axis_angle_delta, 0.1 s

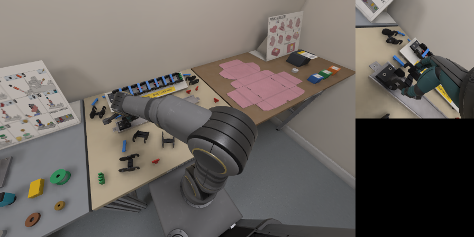R 456 158 921, 10 0 -99, 99 1 10, 51, tips 13 5 105, 18 69 105, 4 70 105. Base. Head -27 52. Camera 6 124 1375, 55 -29 -78, -46 -89 0

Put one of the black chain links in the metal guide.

position: 0.0 -0.1 -0.3; rotation: 0.28 0.61 -0.74 0.7; gripper: 3.6; thumb: 0.1 1.6 -0.1; index: 0.0 -1.1 -0.1; middle: 0.0 -0.6 -0.1
base: 0.0 0.0 0.0
